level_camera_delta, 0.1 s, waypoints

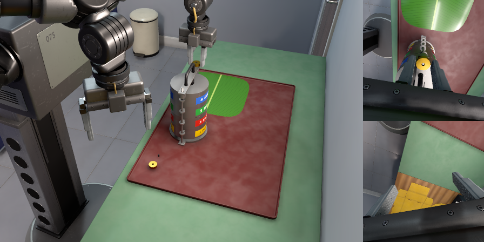R -128 506 577, 0 100 0, 96 0 29, 110. L 55 623 1046, 0 100 0, 93 0 -37, 31. Base. Camera 867, 0 64 77, 100 -1 0

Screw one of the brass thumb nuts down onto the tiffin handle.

R500500500 L500500500500411500500 B500500501
